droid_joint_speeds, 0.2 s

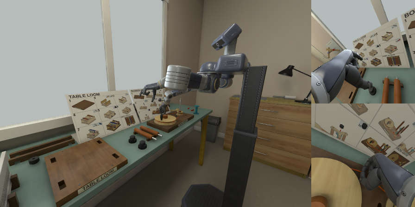R joints 9 79 -101 64 61 -68 77, 578 -18 52, -22 5 -97, 95 -20 -23, 0, tips 18 40 108, 19 51 109, 7 45 63, -10 43 55, -22 42 51. L joints 82 96 -83 131 39 -80 90, 461 340 300, 39 13 -91, -76 -51 -40, 57, tips 15 2 124, 15 -96 125, 6 -44 74, -10 -40 66, -22 -39 60. Torso joints 708. Base. Camera -133 910 438, 65 -73 -21, -75 -66 0

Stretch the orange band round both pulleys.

[0.51, 0.05, -0.21, 0.75, -0.31, -0.01, 0.47, 1.00, 0.000, 0.000, 0.000, 0.000, 0.000, 0.000, 0.000, 0.000, 0.000, 0.000, 0.000, 0.000, 0.000, 0.000, 0.000, 0.01, 0.00, -0.01, 0.01, -0.01, 0.00, 0.00, 0.41, 0.000, 0.000, 0.000, 0.000, 0.000, 0.000, 0.000, 0.000, 0.000, 0.000, 0.000, 0.000, 0.000, 0.000, 0.000, 0.002, 0.000, 0.000, 0.00]
